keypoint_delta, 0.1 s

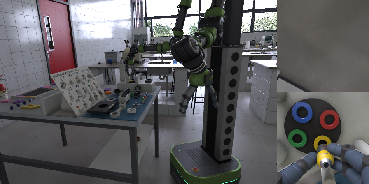R -83 299 1663, 4 100 -4, 76 -5 -64, 12, tips 0 -15 145, 12 14 146, -12 15 147. L 230 263 692, 0 100 0, 97 0 25, 126, tips 0 75 145, 12 -74 147, -12 -74 147. Base. Camera 438, -1 27 96, 100 4 0

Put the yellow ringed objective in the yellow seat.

R500502500509500493490501508t500511496i500491497m500490496 L500500500500500500500500500 B500500500
